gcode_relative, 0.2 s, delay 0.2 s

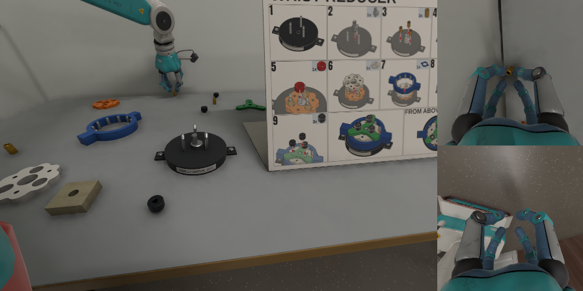R -155 -411 451, -2 0 -100, -89 45 1, 30, tips 0 -22 123, 21 0 123, 0 22 123, -21 0 123. L 567 543 859, 25 23 -94, -3 -97 -24, 22, tips 0 18 123, 18 0 123, 0 -18 123, -18 0 123. Base. Head 34 34. Camera 150 50 1017, 68 47 -57, 56 -83 0

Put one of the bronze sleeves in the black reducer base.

T1 G91 G1 X0.0 Y0.0 Z0.0 A0.0 B0.0 C0.0 S30.1
T2 G91 G1 X3.3 Y3.4 Z-6.7 A0.0 B0.0 C0.0 S22.5
